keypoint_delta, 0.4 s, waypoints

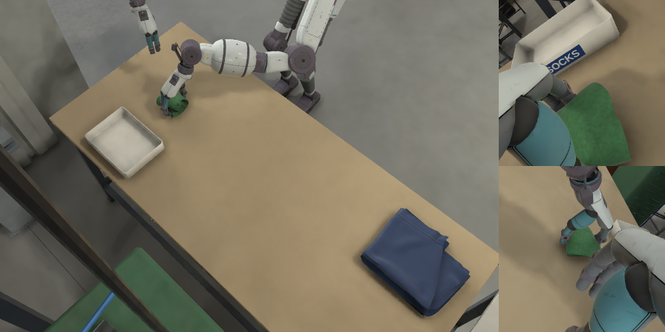R -440 1542 1457, 0 100 0, 28 0 -96, 50, tips 21 23 153, 30 93 154, 6 93 154. L -348 1657 1229, 1 100 0, 64 -1 77, 79, tips 22 -13 154, 30 -111 155, 6 -115 154. Base. Camera 1677, -2 88 48, 100 2 0

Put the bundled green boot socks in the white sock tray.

R500500500t500500500i500501500m499500500 L500501500491500488512500513t500492499i500510500m500509500 B500500500
